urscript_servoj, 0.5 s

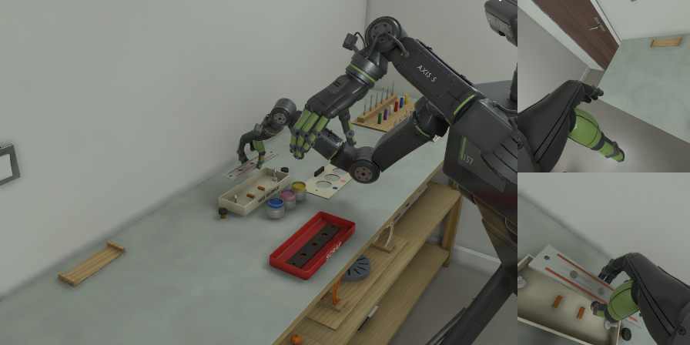R joints 26 29 27 89 -3 -89 21, 467 -593 103, 0 -2 -100, 56 -83 2, 39, tips 15 20 124, 24 73 125, 6 74 125, -10 43 56, -22 42 51. L joints 114 19 -75 81 76 -99 59, 534 45 450, 0 0 -100, -100 0 0, 96, tips 15 12 123, 21 -106 124, 4 -106 125, -13 -107 122, -28 -104 102. Torso joints 450. Base. Camera 965 908 885, -29 -84 -46, -95 33 0
servoj([0.4509, 0.5000, 0.4720, 1.5452, -0.0550, -1.5565, 0.3681]) # right
rq_move(151) # right
set_thumb([0.015, 0.020, 0.124]) # right
set_index([0.024, 0.073, 0.125]) # right
set_middle([0.006, 0.074, 0.125]) # right
set_ring([-0.010, 0.043, 0.056]) # right
set_little([-0.022, 0.042, 0.051]) # right
servoj([1.9876, 0.3237, -1.3034, 1.4093, 1.3228, -1.7218, 1.0380]) # left
rq_move(0) # left
set_thumb([0.015, 0.012, 0.123]) # left
set_index([0.021, -0.106, 0.124]) # left
set_middle([0.004, -0.106, 0.125]) # left
set_ring([-0.013, -0.107, 0.122]) # left
set_little([-0.028, -0.104, 0.102]) # left
set_torso([0.450])
set_base([0.000, 0.000, 0.0000])

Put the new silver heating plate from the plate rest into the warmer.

servoj([0.3853, 0.4281, 0.4493, 1.6246, -0.0870, -1.5571, 0.4063]) # right
rq_move(191) # right
set_thumb([0.016, 0.036, 0.120]) # right
set_index([0.023, 0.064, 0.124]) # right
set_middle([0.006, 0.066, 0.123]) # right
set_ring([-0.010, 0.042, 0.056]) # right
set_little([-0.021, 0.042, 0.051]) # right
servoj([1.9877, 0.3220, -1.3038, 1.4088, 1.3224, -1.7217, 1.0390]) # left
set_base([0.000, 0.000, -0.0003])
